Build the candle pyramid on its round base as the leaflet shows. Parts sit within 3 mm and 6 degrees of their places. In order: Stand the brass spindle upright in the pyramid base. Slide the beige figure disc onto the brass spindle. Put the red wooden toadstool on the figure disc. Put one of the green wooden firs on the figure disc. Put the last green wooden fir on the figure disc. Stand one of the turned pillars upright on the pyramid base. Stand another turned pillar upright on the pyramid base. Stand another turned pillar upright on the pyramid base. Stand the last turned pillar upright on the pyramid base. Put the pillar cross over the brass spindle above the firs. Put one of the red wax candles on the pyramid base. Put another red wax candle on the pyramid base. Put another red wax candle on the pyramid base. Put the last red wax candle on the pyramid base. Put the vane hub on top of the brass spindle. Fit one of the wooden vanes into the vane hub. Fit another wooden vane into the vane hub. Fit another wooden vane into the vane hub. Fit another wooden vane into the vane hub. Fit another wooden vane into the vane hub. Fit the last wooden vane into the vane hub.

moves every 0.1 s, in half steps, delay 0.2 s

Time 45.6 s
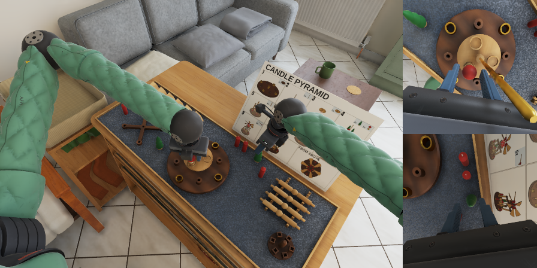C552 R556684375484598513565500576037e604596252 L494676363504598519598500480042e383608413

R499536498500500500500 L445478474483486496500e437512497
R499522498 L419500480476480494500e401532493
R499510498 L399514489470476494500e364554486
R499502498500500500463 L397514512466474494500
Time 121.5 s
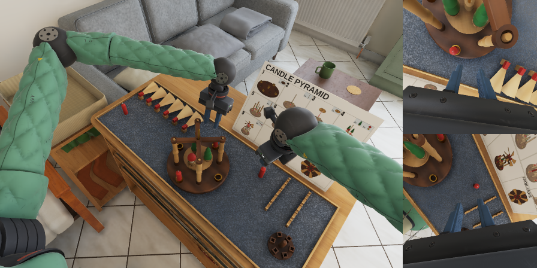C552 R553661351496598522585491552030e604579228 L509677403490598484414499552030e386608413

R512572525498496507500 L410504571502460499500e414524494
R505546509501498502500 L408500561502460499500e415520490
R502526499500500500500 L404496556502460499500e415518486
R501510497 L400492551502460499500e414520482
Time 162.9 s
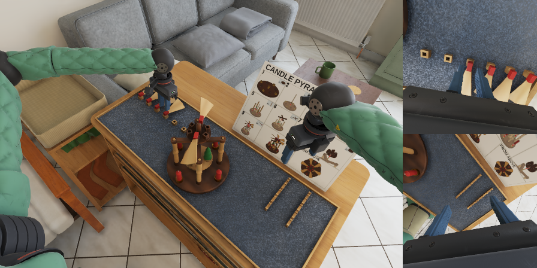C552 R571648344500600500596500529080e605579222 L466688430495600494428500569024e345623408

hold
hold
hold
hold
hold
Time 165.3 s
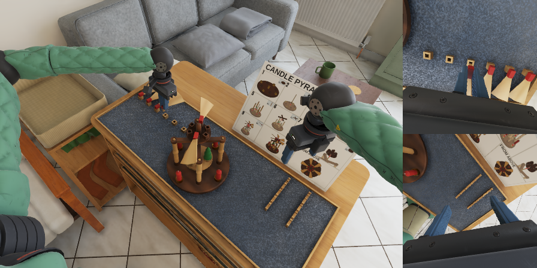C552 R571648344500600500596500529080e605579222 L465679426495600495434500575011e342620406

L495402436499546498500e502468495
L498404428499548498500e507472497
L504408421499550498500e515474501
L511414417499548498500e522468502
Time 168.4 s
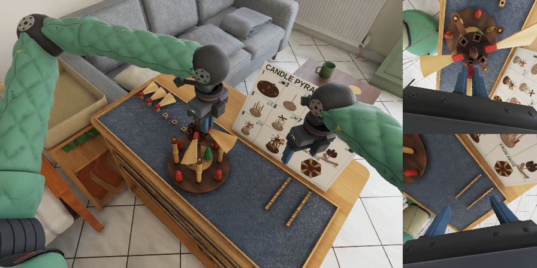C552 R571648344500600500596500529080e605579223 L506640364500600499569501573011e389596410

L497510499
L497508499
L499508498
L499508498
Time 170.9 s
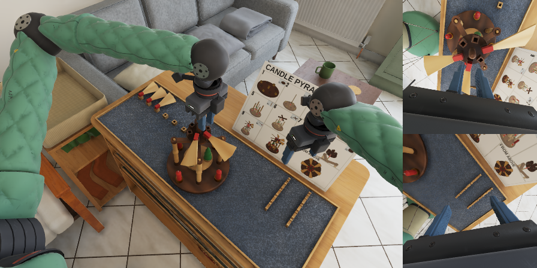C552 R571648344500600500596500529080e605579223 L505635365500600500569500572024e387594409

L449528573500480500500e438532505
L443538580500462500500e433540504
L442546582499450503500e432540502
L441550587499442503500e435538499
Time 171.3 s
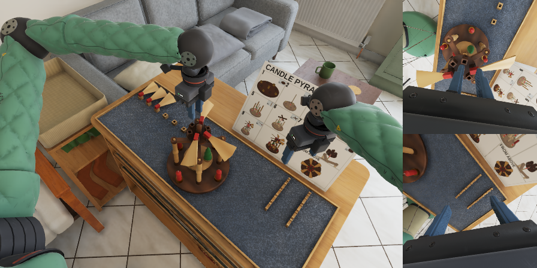C552 R571649344500600500596500529080e605579223 L495640380500600499557500582024e373600410

L442552584499438503500e439538498
L444552584500438504500e445538497
L444554584500438504500e449538496
L445554581501440504500e455538496
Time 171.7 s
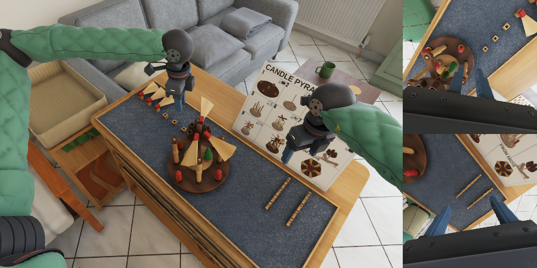C552 R571648344500600500596500528080e605579223 L482652399498600497516503599024e358608409

L445554579501442504500e459534494
L447556578501440504500e464532495
L448556578501440504500e473530496
L448558578500440504500e473530496
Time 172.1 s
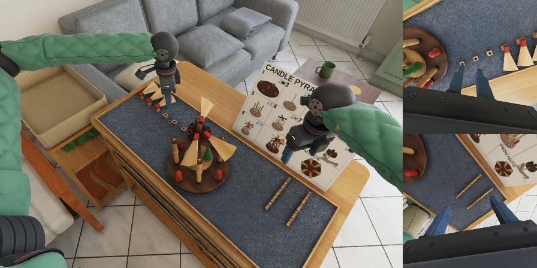C552 R571648344500600500596500529080e605579223 L470665418497600496470503595024e346616407

L450562575502444506500e480530497
L455562567502452506500e489526500
L464558552501466504500e492526501
L473552536501480502500e499520503
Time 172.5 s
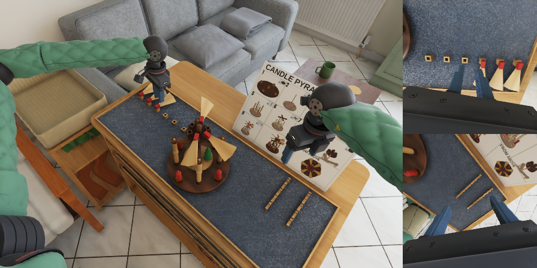C552 R571648344500600500596500529080e605579222 L459679434495600495434501575024e339622405

L488540518502492499500
L495528504502498499500
L499512498
hold
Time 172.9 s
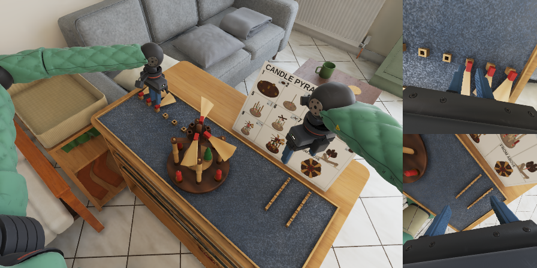C552 R571648344500600500596500529080e605579222 L456688440495600494427500568024e337625405

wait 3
L501496497
L503494497
hold
hold
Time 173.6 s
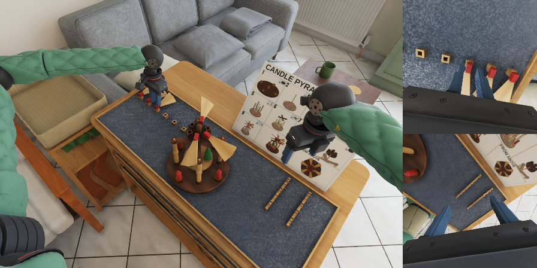C552 R571648344500600500596500529080e605579222 L456689439495600495427500568024e337625405

L499510498
L501524497
L501528497
L501522497
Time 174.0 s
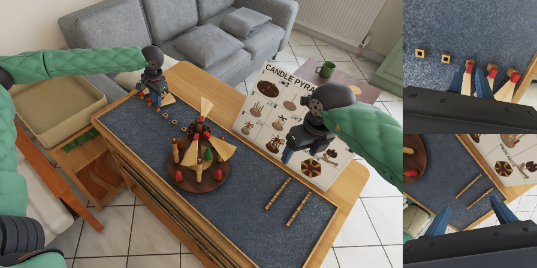C552 R571648344500600500596500529080e605579222 L456691439495600495427500568024e338626405

L499512498
L499506498500500500476
hold
hold
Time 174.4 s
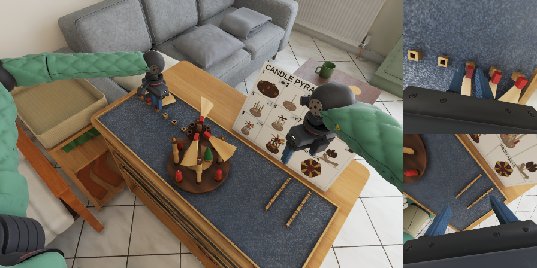C552 R571648344500600500596500529080e605579222 L456696440495600495427500568024e338628405

hold
L501494497
L501484497
L500468496
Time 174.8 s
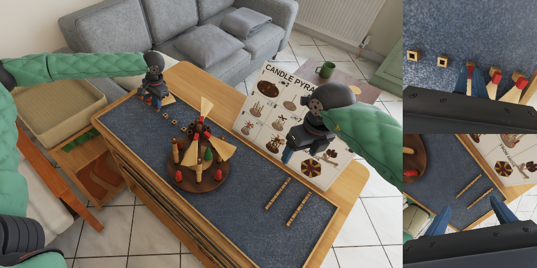C552 R571648344500600500596500529080e605579222 L456696440495600494427500568011e338628406

L503456490e510484503
L510448481501494502500e519478505
L523434459503478501500e524472506
L535426440505460502500
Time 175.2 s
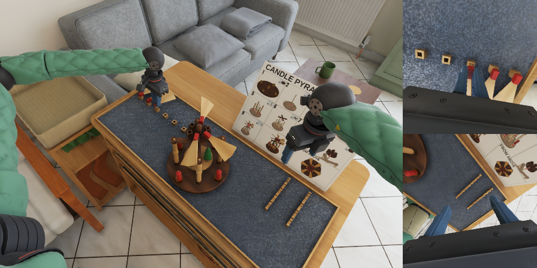C552 R571648344500600500596500529080e605579222 L457688438495600495426500567011e338624405

L542418426507446502500
L546420420507440502500
L548422417505436502500
L549422415505436502500e550448508
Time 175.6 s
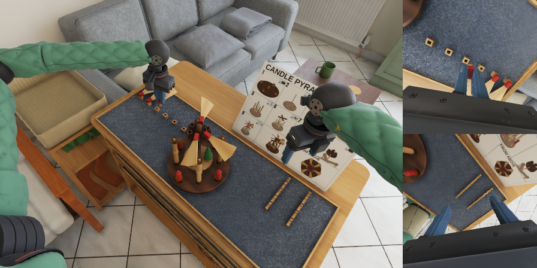C552 R571648344500600500596500529080e605579222 L466672423495600498407496536011e343618406

L550424412506434500500
L550426412506436500500
L550428412506436500500
L550432412506436498500e564438499
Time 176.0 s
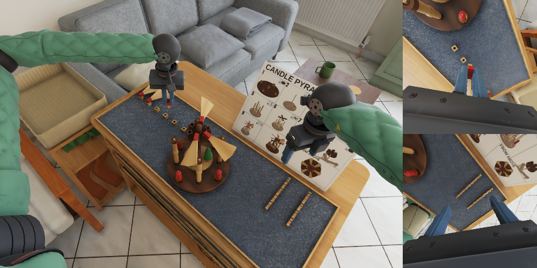C552 R571648344500600500596500529080e605579223 L475658408495600500400495494011e350609407

L552432407506434498500
L551434410506436498500
L548444417506446498500
L540458431504460499500e560450490
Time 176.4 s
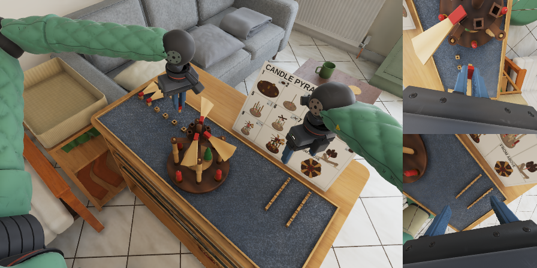C552 R571648344500600500596500529080e605579223 L487642386495600503418498443011e366592406

L529476446502476499500
L520492462
L509506479499498498500
L502514493
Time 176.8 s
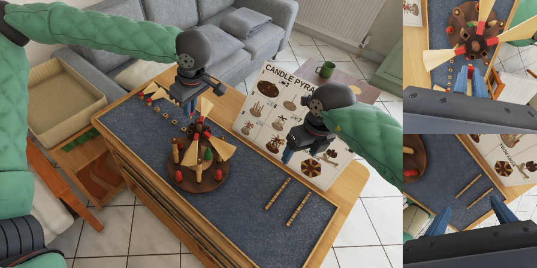C552 R571649344500600500596500529080e605579223 L494637375495600504431500428011e375584404

L497510499
hold
L499498498
hold
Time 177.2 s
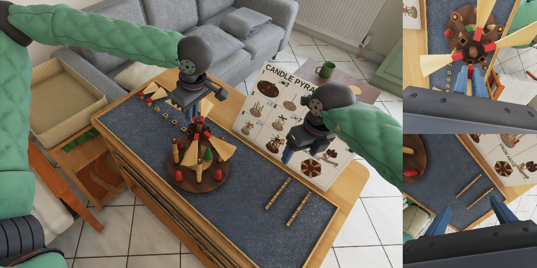C552 R571648344500600500596500529080e605579223 L495639374496600504431500428011e375585404

hold
hold
hold
L497498499
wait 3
L501500497
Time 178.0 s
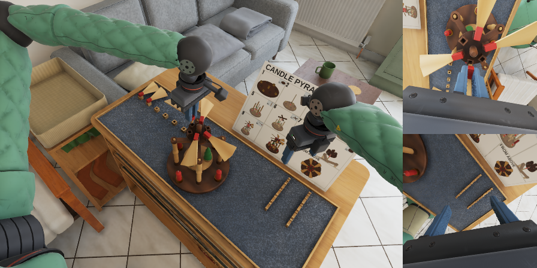C552 R571648344500600500596500529080e605579223 L494639374496600504431500428011e375585404

L500506496501500502500
L500508496
L501508497
L499508498
L497508499
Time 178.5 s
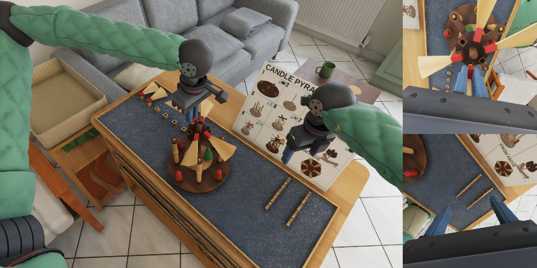C552 R571649344500600500596500529080e605579223 L495641374495600504431499428011e376585404

L497508499499498498500
L497508499499498496500
L497508499497500497500
L497508499497502497500
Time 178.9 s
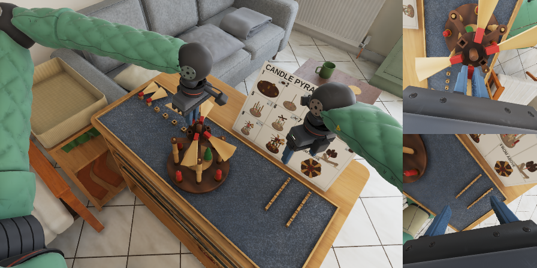C552 R571648344500600500596500529080e605579223 L495644374496600503432500427011e375587405

L497508499499500496500
L497508499499500496500
L497506499497500497500
hold
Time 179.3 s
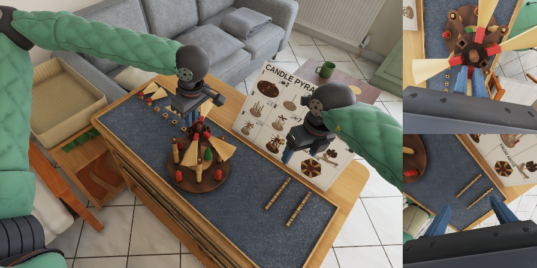C552 R571648344500600500596500529080e605579223 L494646374498600501431500427011e373589406

hold
hold
L499498498502500499513
L499498498
hold
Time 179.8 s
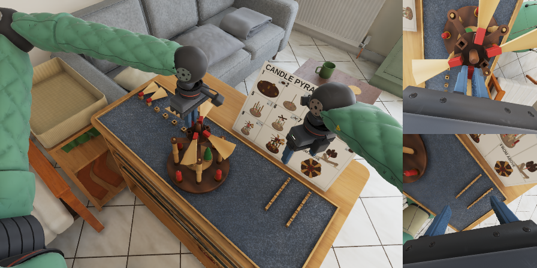C552 R571648344500600500596500529080e605579223 L494647374499600500431500427011e372590406

hold
L499492498
L499478498e509490496
L499464498
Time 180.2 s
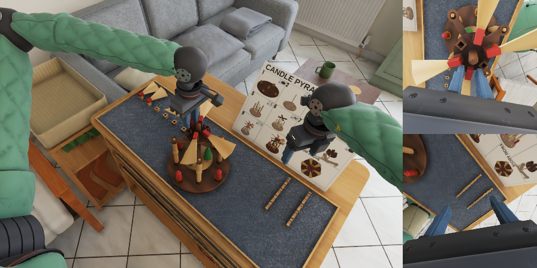C552 R571649344500600500596500529080e605579223 L494647374499600501431500427024e372590406

L497450499
L490450508498504501500
L482462526498508501500
L470484546500516500500
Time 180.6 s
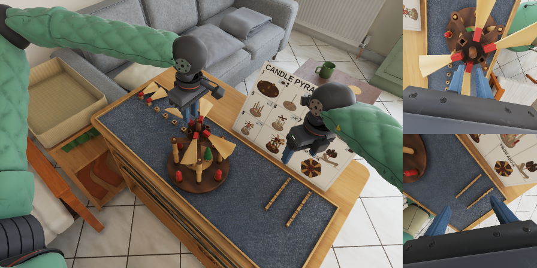C552 R571648344500600500596500529080e605579223 L493637375499600500430500428024e371587404

L455502567500530500500e457536506
L442512584499542503500e447548507
L437512593499548503500e445552506
L437512597498550501500e446552504
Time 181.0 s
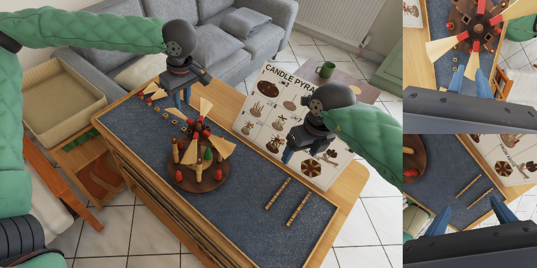C552 R571649344500600500596500529080e605579223 L486637387499600500420499440024e364591405

L437510597498550501500e449548500
L434512596498552501500e454546498
L436516595498552501500e461542498
L438526595498552501500e465542498
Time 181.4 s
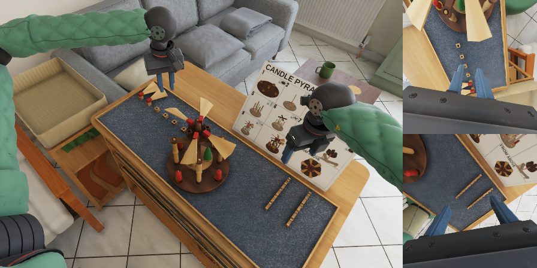C552 R571648344500600500596500529080e605579223 L472640408498600498404498474024e350602405

L442538589498552501500e471538498
L445552581498552501500
L451564573498550501500
L455580567498550501500
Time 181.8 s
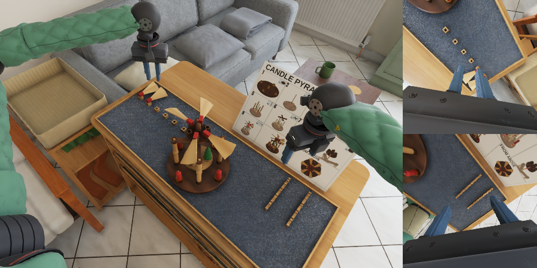C552 R571649344500600500596500529080e605579222 L458649430497600496402498518024e338613403

L462588557497552499500
L467592549497550499500e493534503
L472596539497546499500e497528503
L479592529499536498500e502528506
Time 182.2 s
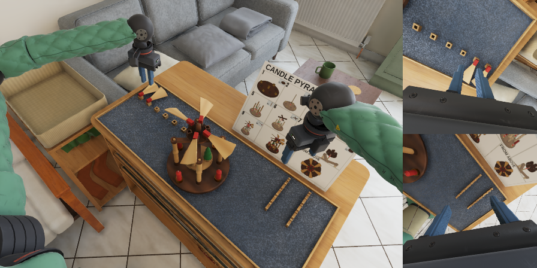C552 R571648344500600500596500529080e605579222 L450666443496600495413499549024e334620402

L488578518500522500500e507522506
L495558508502510499500
L498538501
L499518498
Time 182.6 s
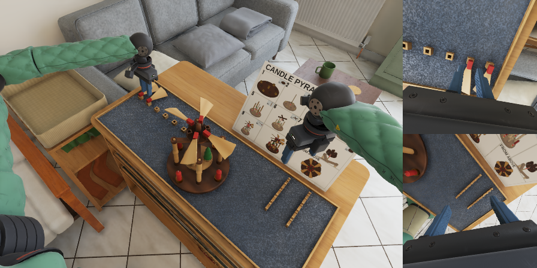C552 R571649344500600500596500529080e605579222 L446686449495600494427500568024e331627402

L500504496500500500500
L501498497
L501496497
hold
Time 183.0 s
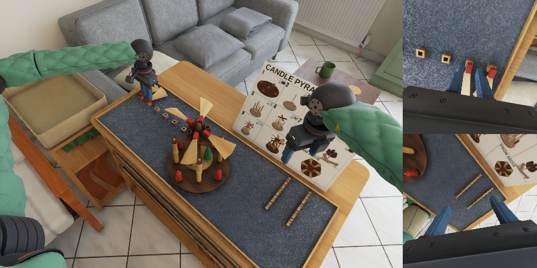C552 R571648344500600500596500529080e605579222 L446689449496600495427500568024e331628402

hold
hold
L501494497
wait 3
L501510497
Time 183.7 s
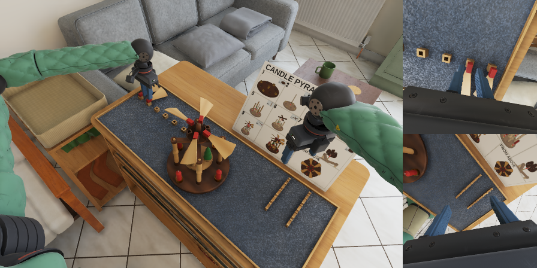C552 R571648344500600500596500529080e605579222 L446689449496600495427500568024e331628402

L501524497
L501528497
L502520499
L499512498
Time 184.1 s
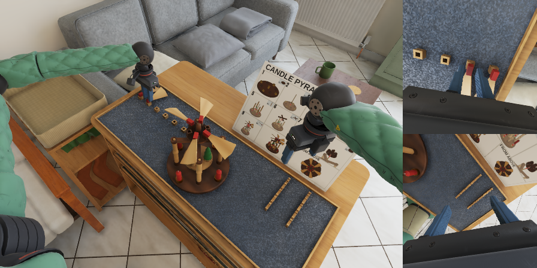C552 R571648344500600500596500529080e605579222 L446693449496600494427500568024e332629403

L499506498501502502476
hold
L501496497500500500500
hold
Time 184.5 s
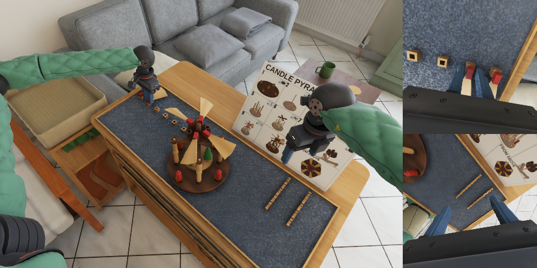C552 R571648344500600500596500529080e605579222 L446696449495600495428500569015e332630403

hold
L499484498
L500466496
L502444493500504500500
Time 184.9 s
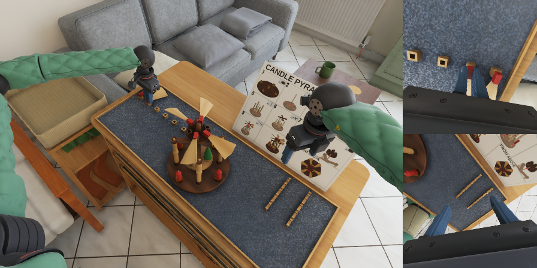C552 R571649344500600500596500529080e605579222 L446695449495600494427500569011e332630403

L505430490500514500500e512478504
L511414479499536498500e514470503
L516404470499560496500
L519408465499574496500
